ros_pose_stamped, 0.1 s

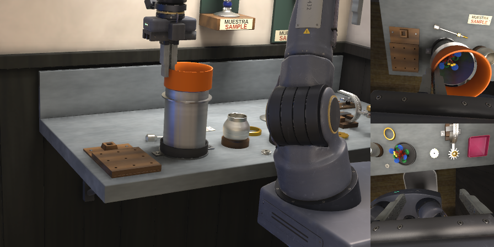R 306 -189 327, 0 0 -100, 0 -100 0, 110. L 430 296 199, -1 0 -100, -1 -100 0, 4. Base. Camera -792 911 499, 84 -46 -29, -46 -88 6
right_pose: {position: {x: 0.3057, y: -0.1891, z: 0.3274}, orientation: {x: 1.000, y: 0.000, z: -0.001, w: 0.000}}
right_gripper: {position: 0.1100}
left_pose: {position: {x: 0.4297, y: 0.2961, z: 0.1987}, orientation: {x: 1.000, y: -0.003, z: -0.003, w: 0.002}}
left_gripper: {position: 0.0040}
base: {forward: 0.0000, left: 0.0000, turn_left: 0.000}

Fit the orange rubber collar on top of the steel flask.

right_pose: {position: {x: 0.3059, y: -0.1889, z: 0.3274}, orientation: {x: 1.000, y: 0.000, z: -0.001, w: 0.001}}
left_pose: {position: {x: 0.4303, y: 0.2966, z: 0.1892}, orientation: {x: 1.000, y: -0.003, z: -0.003, w: 0.002}}
left_gripper: {position: 0.0000}
